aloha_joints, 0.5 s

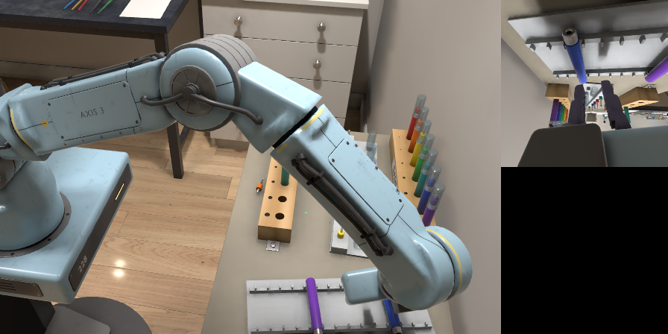R joints 3 61 -20 67 23 84 11, 695 -53 63, -1 47 -88, -96 -26 -13, 23. Torso joints 506. Camera 546 -500 684, -11 74 -67, 99 15 1
[0.052, 1.057, -0.347, 1.171, 0.403, 1.465, 0.199, 0.32, 0.506]

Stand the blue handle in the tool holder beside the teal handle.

[0.122, 1.160, -0.333, 0.978, 0.362, 1.636, 0.254, 0.32, 0.506]
